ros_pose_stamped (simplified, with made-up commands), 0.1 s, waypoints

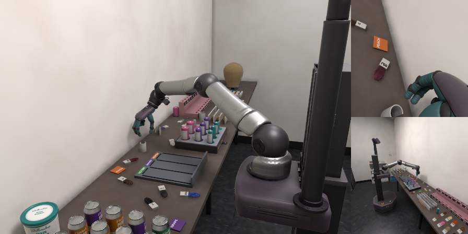R 667 -301 101, 1 -1 -100, 67 75 0, 46, tips 15 16 124, 23 77 125, 7 77 125, -10 40 66, -21 39 60. Base. Camera 55 900 642, 33 -89 -33, -94 -34 -3
pose: {position: {x: 0.6670, y: -0.3006, z: 0.1009}, orientation: {x: 0.356, y: 0.935, z: -0.004, w: 0.005}}
gripper: {position: 0.0461}
thumb: {thumb_x: 0.0152, thumb_y: 0.0162, thumb_z: 0.1243}
index: {index_x: 0.0233, index_y: 0.0775, index_z: 0.1248}
middle: {middle_x: 0.0065, middle_y: 0.0771, middle_z: 0.1250}
ring: {ring_x: -0.0097, ring_y: 0.0403, ring_z: 0.0662}
little: {little_x: -0.0214, little_y: 0.0386, little_z: 0.0597}
base: {forward: 0.0000, left: 0.0000, turn_left: 0.000}

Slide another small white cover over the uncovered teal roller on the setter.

pose: {position: {x: 0.6809, y: -0.2881, z: 0.0783}, orientation: {x: 0.362, y: 0.932, z: -0.002, w: 0.002}}
gripper: {position: 0.0459}
thumb: {thumb_x: 0.0154, thumb_y: 0.0159, thumb_z: 0.1243}
index: {index_x: 0.0233, index_y: 0.0781, index_z: 0.1248}
middle: {middle_x: 0.0066, middle_y: 0.0769, middle_z: 0.1250}
ring: {ring_x: -0.0097, ring_y: 0.0402, ring_z: 0.0659}
little: {little_x: -0.0212, little_y: 0.0386, little_z: 0.0597}
base: {forward: 0.0000, left: -0.0002, turn_left: 0.000}
